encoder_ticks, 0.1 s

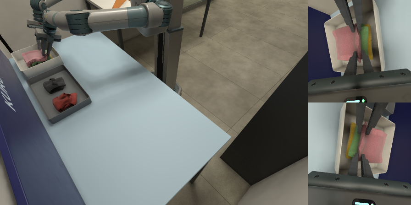R joints 83 40 -83 88 81 -61 -59, 775 -178 79, 39 34 -86, 86 21 47, 10. L joints 99 6 -107 82 71 -62 5, 753 -87 80, 50 -13 -86, -86 -20 -47, 17. Torso joints 614. Base. Camera 546 1077 765, -28 -55 -79, -89 45 0
2996,2504,1103,3046,2971,1350,1376,10,3172,2115,827,2984,2852,1347,2105,17,614,0,0,2048

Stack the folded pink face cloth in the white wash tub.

3000,2502,1104,3044,2980,1340,1375,26,3174,2116,832,2982,2865,1344,2097,26,614,0,0,2048
